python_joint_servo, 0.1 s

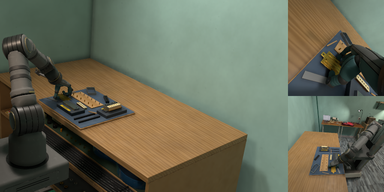R joints -81 32 -37 100 -20 29 69, 429 343 14, 1 4 -100, 100 -1 1, 23, tips 13 15 90, 13 64 91, 5 37 62. Torso joints 456. Base. Camera -618 -1243 843, 65 66 -38, 73 -67 10
arm.servo_j([-1.410, 0.564, -0.641, 1.754, -0.343, 0.503, 1.206])
arm.gripper.move(0.023)
arm.move_thumb(0.013, 0.015, 0.090)
arm.move_index(0.013, 0.064, 0.091)
arm.move_middle(0.005, 0.037, 0.062)
torso.move(0.456)
base.move(0.000, 0.000, 0.000)

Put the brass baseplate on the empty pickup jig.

arm.servo_j([-1.409, 0.563, -0.640, 1.752, -0.342, 0.505, 1.204])
arm.gripper.move(0.019)
arm.move_thumb(0.013, 0.018, 0.090)
arm.move_index(0.014, 0.060, 0.090)
arm.move_middle(0.005, 0.037, 0.060)
